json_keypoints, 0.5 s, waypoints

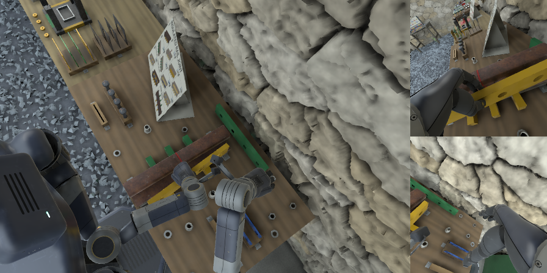R 552 -173 427, 0 0 -100, 100 0 0, 96, tips 15 -12 123, 21 106 124, 4 106 125, -13 107 122, -28 104 102. L 457 13 194, 25 3 -97, 9 -100 -1, 14, tips 14 -32 124, 23 -62 125, 6 -62 126, -10 -43 56, -22 -42 51. Base. Camera 273 -241 1286, 27 30 -91, 83 -56 7
{"right": {"points": [552.2, -173.7, 547.2, 493.9, -173.4, 427.4, 609.9, -173.4, 427.0], "thumb": [15.0, -12.0, 123.1], "index": [21.1, 105.6, 124.2], "middle": [4.0, 106.3, 125.3], "ring": [-12.5, 106.7, 121.6], "little": [-28.1, 104.4, 102.2]}, "left": {"points": [427.0, 9.1, 310.1, 458.6, -4.3, 193.8, 455.6, 29.8, 194.1], "thumb": [14.2, -32.3, 124.2], "index": [22.9, -61.7, 124.8], "middle": [5.8, -61.6, 125.5], "ring": [-9.9, -43.0, 55.6], "little": [-22.0, -41.5, 50.5]}, "base": [0.0, 0.0, 0.000]}

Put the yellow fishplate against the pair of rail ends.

{"right": {"points": [551.8, -173.7, 547.3, 493.6, -173.6, 427.4, 609.6, -173.6, 427.2]}, "left": {"points": [427.3, 9.2, 249.8, 458.3, 0.6, 133.8, 458.2, 20.9, 134.0], "thumb": [17.6, -60.2, 113.0], "index": [22.0, -48.4, 120.2], "middle": [5.3, -47.2, 118.5], "ring": [-10.1, -42.4, 56.1], "little": [-21.6, -41.5, 50.9]}, "base": [-0.1, -0.1, 0.000]}
